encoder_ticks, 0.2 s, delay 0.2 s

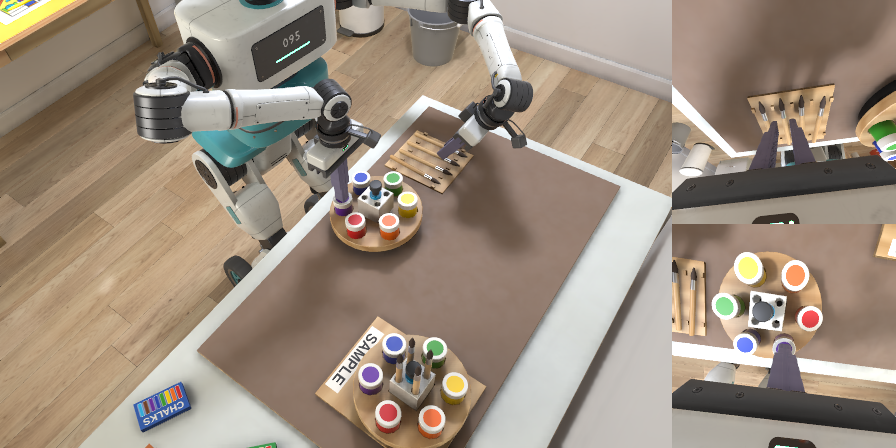R joints 122 30 -117 114 -69 70 -114, 393 -106 861, 3 1 -100, 14 -99 0, 0. L joints 91 29 -99 67 -64 104 -133, 449 193 814, -49 -7 -87, 14 -99 0, 22. Torso joints 246. Base. Camera 1004 -636 1790, -47 39 -79, 70 72 -6
3431,2384,719,3344,1258,2848,756,0,3089,2382,916,2814,1322,3226,536,22,246,0,0,2048

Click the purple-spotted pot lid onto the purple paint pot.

3440,2377,739,3287,1303,2899,707,0,3091,2383,917,2817,1323,3227,538,22,245,0,0,2048
